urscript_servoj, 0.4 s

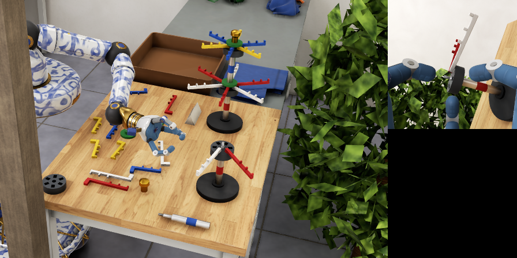R joints -39 105 -75 111 -152 56 91, 687 -203 182, 94 -33 4, 11 20 -97, 45, tips 0 -31 132, 27 15 132, -26 15 133. Torso joints 588. Base. Camera 1036 -1544 1132, -19 82 -55, 96 27 7
servoj([-0.6856, 1.8325, -1.3076, 1.9288, -2.6590, 0.9824, 1.5927])
rq_move(174)
set_thumb([0.000, -0.031, 0.132])
set_index([0.027, 0.015, 0.132])
set_middle([-0.026, 0.015, 0.133])
set_torso([0.588])
set_base([0.000, 0.000, 0.0000])

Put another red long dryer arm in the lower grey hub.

servoj([-1.0168, 1.7357, -1.1082, 2.0847, -2.1857, 0.8090, 1.5160])
set_middle([-0.026, 0.015, 0.132])
set_base([0.000, 0.000, -0.0003])
